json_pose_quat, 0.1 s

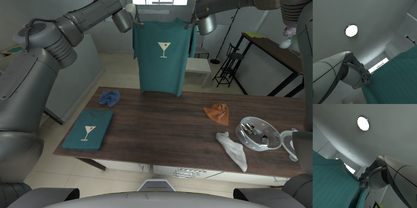R 964 -236 1479, 80 -7 -59, 59 -5 81, 0, tips 17 43 134, 27 54 136, 8 54 136, -11 51 132. L 992 126 1477, 79 -6 -61, -60 5 -80, 0, tips 17 -40 135, 25 -53 135, 7 -52 136, -11 -51 132. Base. Head 0 49. Camera 138 0 1633, 66 0 -75, 0 -100 0
{"right": {"position": [0.964, -0.236, 1.479], "rotation": [0.331, 0.658, 0.604, 0.306], "gripper": 0.000, "thumb": [0.017, 0.043, 0.134], "index": [0.027, 0.054, 0.136], "middle": [0.008, 0.054, 0.136], "ring": [-0.011, 0.051, 0.132]}, "left": {"position": [0.992, 0.126, 1.477], "rotation": [0.303, -0.607, 0.659, -0.325], "gripper": 0.000, "thumb": [0.017, -0.040, 0.135], "index": [0.025, -0.053, 0.135], "middle": [0.007, -0.052, 0.136], "ring": [-0.011, -0.051, 0.132]}, "base": [0.000, 0.000, 0.000], "head": [0.001, 0.849]}

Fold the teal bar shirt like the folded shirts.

{"right": {"position": [0.956, -0.236, 1.466], "rotation": [0.314, 0.665, 0.613, 0.287], "thumb": [0.023, 0.084, 0.111], "index": [0.018, 0.030, 0.123], "middle": [0.005, 0.040, 0.128], "ring": [-0.011, 0.052, 0.132]}, "left": {"position": [0.986, 0.127, 1.467], "rotation": [0.287, -0.614, 0.665, -0.313], "thumb": [0.023, -0.084, 0.111], "index": [0.018, -0.029, 0.123], "middle": [0.005, -0.038, 0.128], "ring": [-0.011, -0.052, 0.132]}, "head": [0.002, 0.849]}
